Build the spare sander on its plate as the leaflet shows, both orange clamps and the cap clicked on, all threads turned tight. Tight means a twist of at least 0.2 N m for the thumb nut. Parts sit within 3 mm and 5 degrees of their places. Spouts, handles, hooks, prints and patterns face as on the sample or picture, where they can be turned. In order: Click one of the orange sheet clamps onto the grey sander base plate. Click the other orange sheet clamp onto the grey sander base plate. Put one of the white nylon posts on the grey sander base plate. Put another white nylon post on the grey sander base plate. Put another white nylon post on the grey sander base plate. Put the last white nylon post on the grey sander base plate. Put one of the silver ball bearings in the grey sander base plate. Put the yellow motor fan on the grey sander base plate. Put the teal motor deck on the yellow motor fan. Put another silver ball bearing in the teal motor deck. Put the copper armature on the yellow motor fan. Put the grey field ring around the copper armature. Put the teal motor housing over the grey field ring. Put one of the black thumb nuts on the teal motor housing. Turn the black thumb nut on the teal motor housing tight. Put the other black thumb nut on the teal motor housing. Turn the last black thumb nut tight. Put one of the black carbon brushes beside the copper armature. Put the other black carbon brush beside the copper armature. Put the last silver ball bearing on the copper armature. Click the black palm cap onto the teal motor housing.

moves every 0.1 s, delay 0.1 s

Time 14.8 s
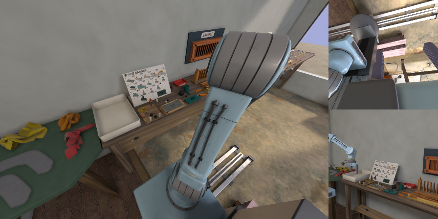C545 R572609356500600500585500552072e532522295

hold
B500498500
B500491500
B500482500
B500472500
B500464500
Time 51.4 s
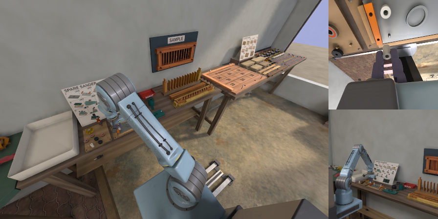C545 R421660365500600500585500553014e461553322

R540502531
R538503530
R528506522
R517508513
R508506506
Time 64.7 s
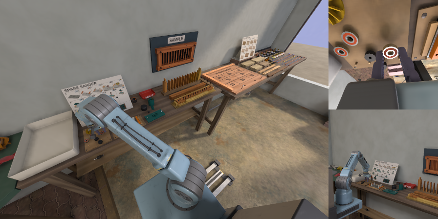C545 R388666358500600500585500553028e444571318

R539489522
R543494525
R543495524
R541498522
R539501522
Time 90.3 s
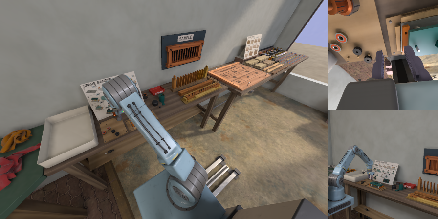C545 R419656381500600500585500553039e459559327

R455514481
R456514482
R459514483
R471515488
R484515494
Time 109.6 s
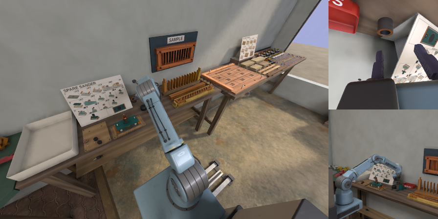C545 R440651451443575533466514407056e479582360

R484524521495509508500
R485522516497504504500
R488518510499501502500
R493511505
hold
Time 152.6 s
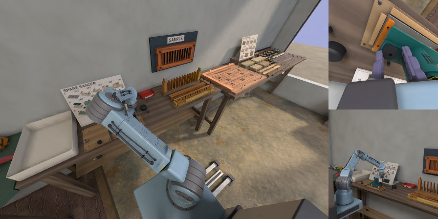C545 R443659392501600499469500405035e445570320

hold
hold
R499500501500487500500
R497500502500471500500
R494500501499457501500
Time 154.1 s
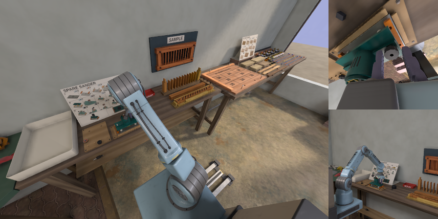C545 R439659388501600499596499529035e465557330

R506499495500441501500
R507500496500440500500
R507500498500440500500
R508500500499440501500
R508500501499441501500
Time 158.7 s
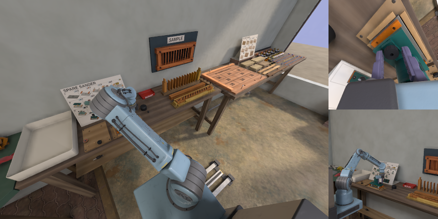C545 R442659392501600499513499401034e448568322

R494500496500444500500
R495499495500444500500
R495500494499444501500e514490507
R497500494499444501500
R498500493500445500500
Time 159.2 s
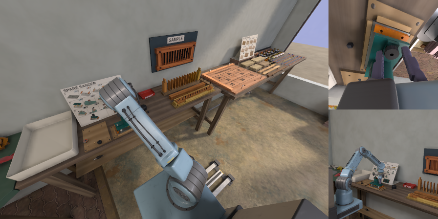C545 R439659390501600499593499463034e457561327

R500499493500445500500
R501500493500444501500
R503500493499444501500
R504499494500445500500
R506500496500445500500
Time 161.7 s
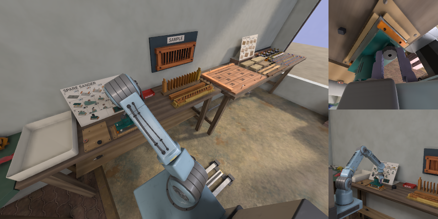C545 R439659389500600499598500480025e461558329

R502501504500555498500
R503501504500556499500
R504501503500552499500
R503501502500544499500
R502501501501533499500
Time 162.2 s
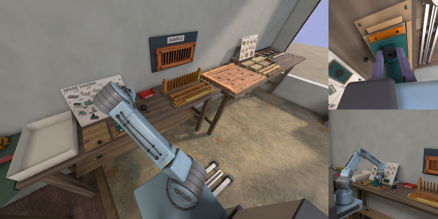C545 R441659392501600499536499407024e452564324

R501500501501518500500
hold
hold
R499500501500501500512
R499500502
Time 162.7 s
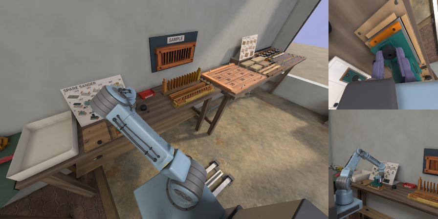C545 R442659392501600499515499401023e449566322

hold
hold
hold
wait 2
R500490500
R500477500500499500500e502491493
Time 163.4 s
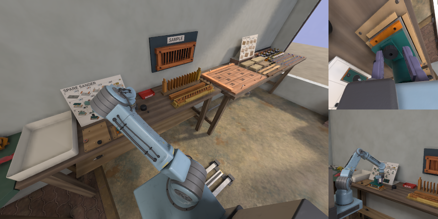C545 R442659392501600499514499401036e449566322

R497463497500498500500e505484488
R492455493500495500500
R484459486500490500500
R476469480500485500500
R471484475500482500500
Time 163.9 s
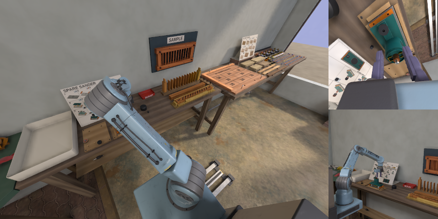C545 R436639388501600500525499403036e453557316

R470496474500481500500
R470505474500482500500
R471510474500482500500
R471515473500481500500
R470518473500481500500
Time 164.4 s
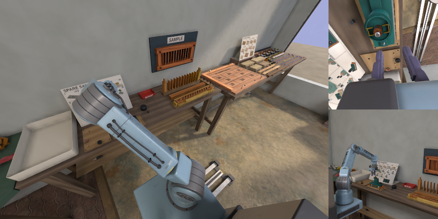C545 R420639374501600500557499418036e451555307

R470520473500482501500
R470521473500482501500
R470522473500481500500
R471521473500481500500
R470522472500481500500
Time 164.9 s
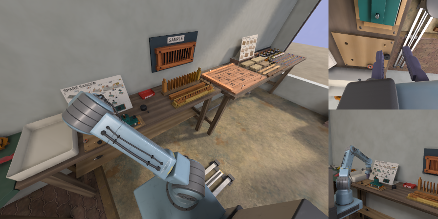C545 R404650359501600500582500443036e445559301

R471521474500482500500
R470522473499481501500
R472521475500483501500
R479521481500487500500
R488518488500492500500
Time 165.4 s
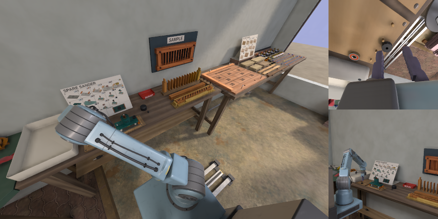C545 R388662345500600500596500473036e438567298

R495511496
hold
hold
R501500500
R501501500
R501505500
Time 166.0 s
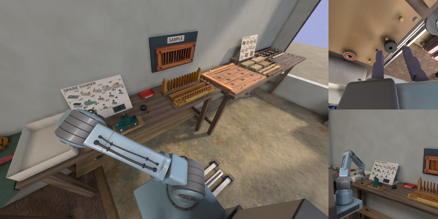C545 R386666344500600500598500478036e436570297

R501509500
R500511500
R500511500500500500486
R501507500
R502502500
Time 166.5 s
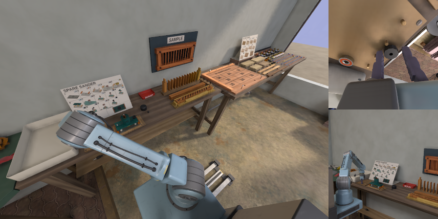C545 R386671344500600500598500478031e435573298

hold
R500500500500500500493
hold
hold
hold
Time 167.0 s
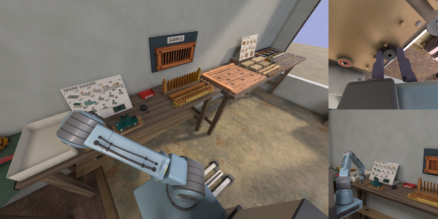C545 R387671344500600500598500478024e435573298

hold
R501490501e502495496
R505480505500499500500
R515475517500498500500
R525476530500497500500
R531478537500495500500
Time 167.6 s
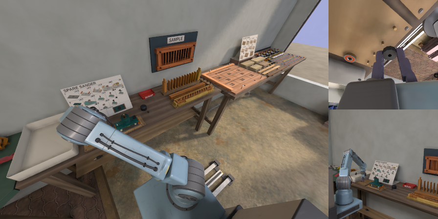C545 R391663349500600500598500480024e438568298

R533481539500495500500
R533483539500495500500
R532484538500495500500
R524491528
R516499519500498500500
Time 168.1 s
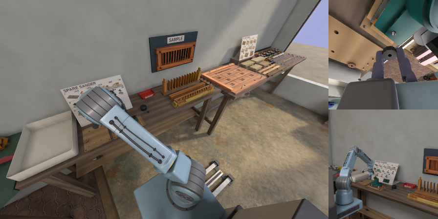C545 R409654368500600500599500489024e448560311

R507502508
R502501503
hold
hold
R499504500
R498508500
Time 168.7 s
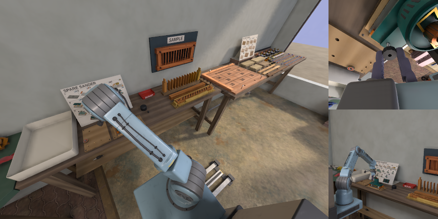C545 R411654372500600500600500490024e450560315

R499509501
R500506501
R500506500
R500506499
R500505500
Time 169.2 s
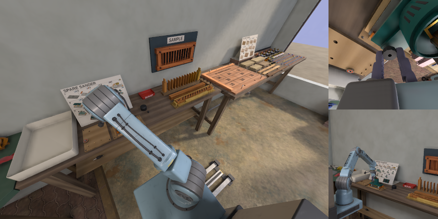C545 R411658372500600500600500490024e449562316

hold
hold
R500501501500514500500
R501501503500529500500
R502502504499544500500
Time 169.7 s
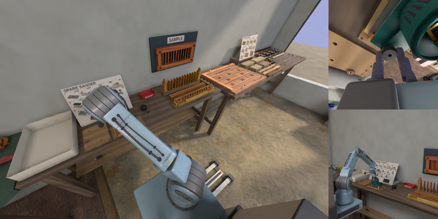C545 R411658372500600500598500483024e448563315

R503502505499554500500e484513487
R505502504500559499500e483514485
R506502503500561499500e484514485
R507502502499561499500
R507502501499560499500
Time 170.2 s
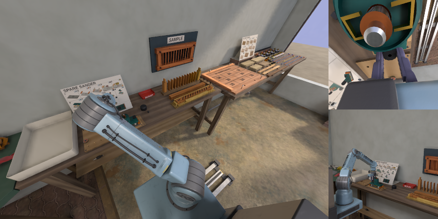C545 R413658374499600500541500409024e441568309

R507502499499560499500
R507502498500561499500
R506503496500561499500
R505503496499558499500
R504503496499544499500
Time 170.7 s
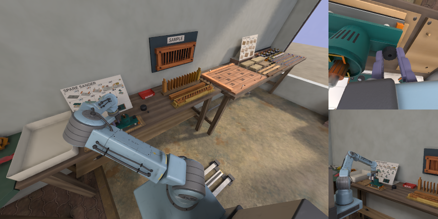C545 R416658374499600500436499424024e434576300

R502503497500529499500
R502503498500522499500e492513493
R502503498499520499500
R502503498500521499500
R502503498500521499500
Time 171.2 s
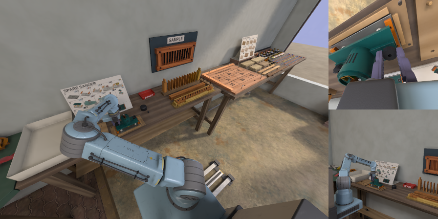C545 R417658373499600499404499472024e429583296

R501503497500526499500
R501503497500528499500
R501503498500519499500
hold
hold
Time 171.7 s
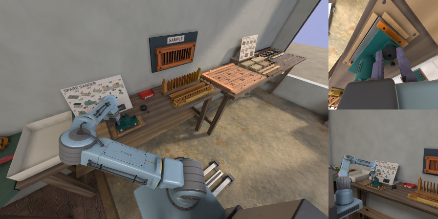C545 R417658371499600500401499513024e427588293

R501501500499501499510
R501500500499499499500
R502500501500487499500
R502499503500472500500
R501499506500456501500
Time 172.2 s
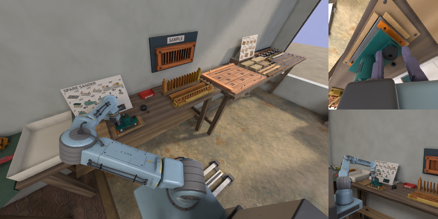C545 R417658371500600499400500506034e427587293

R498500507500446501500
R496500506500442501500
R495500506500442501500
R494499505501440501500
R493500503501441500500e512487514
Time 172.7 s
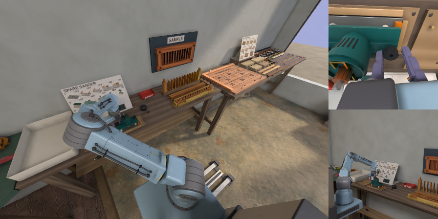C545 R416659374500600499439499421034e434576302

R492500501500440500500e512488514
R492500500500440500500e513488515
R493499498500441501500e514487514
R493500496500440501500e514488513
R495500495500441500500
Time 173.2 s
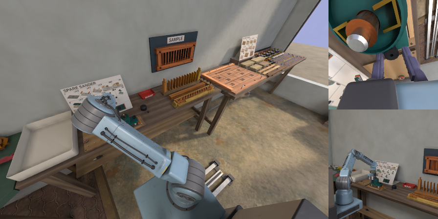C545 R412658375500600500545500411034e441568309

R496500494500442500500
R498500494500452500500
R500500496500465500487
R501500497500481500500
R502500499500496500500
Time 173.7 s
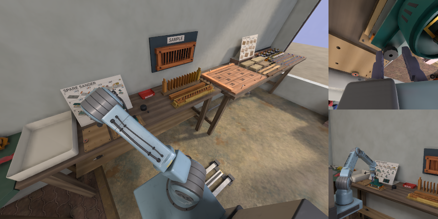C545 R411659372500600500599500485034e448563315

R501501501500513500500
R501501503500528500493
R502501504499543500500
R503501504499555500500
R504501504500560499500
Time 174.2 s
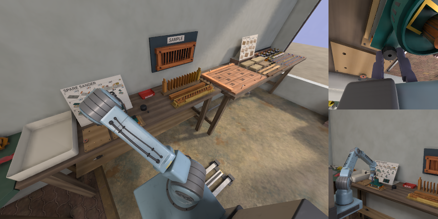C545 R411658373500600500589500454024e446564313

R505501503500560499500
R506501502499560499500e483515484
R506501501499561499500
R506501499500561499500
R506501498500560499500
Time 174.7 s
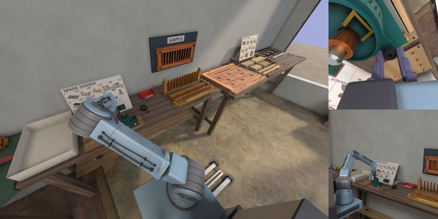C545 R414659375500600499497499400024e438571306

R505501496499560499500
R504501496499559499500
R503501495500560499500
R502501494500559499500
R501501495500548500500
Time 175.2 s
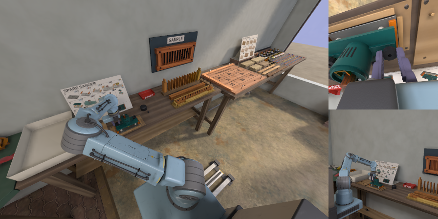C545 R417658373500600499408500460024e430581297

R500501496500535500510
R501500498500520499500
R501500499
hold
hold
